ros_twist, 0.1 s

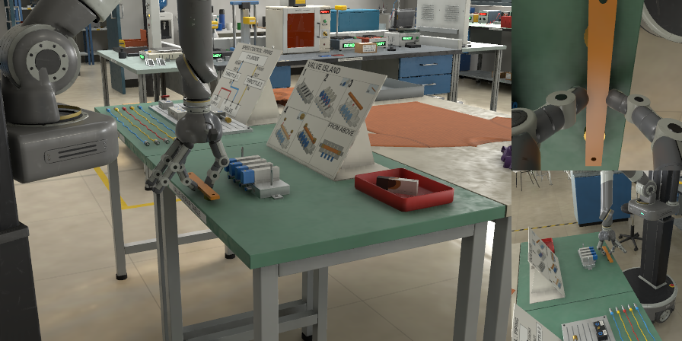R 489 111 830, 0 0 -100, -94 35 0, 17, tips 0 -21 175, 30 116 164, 0 19 178, -30 118 163. Camera -409 -1048 1289, 65 70 -29, 73 -69 -1

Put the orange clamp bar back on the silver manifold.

twist: {linear: {x: 0.000, y: 0.000, z: 0.000}, angular: {x: 0.00, y: 0.00, z: 0.00}}
gripper: {position: 0.002}
thumb: {thumb_x: 0.000, thumb_y: 0.000, thumb_z: 0.000}
index: {index_x: 0.000, index_y: -0.009, index_z: 0.014}
middle: {middle_x: 0.000, middle_y: 0.000, middle_z: 0.000}
ring: {ring_x: 0.000, ring_y: -0.024, ring_z: 0.022}
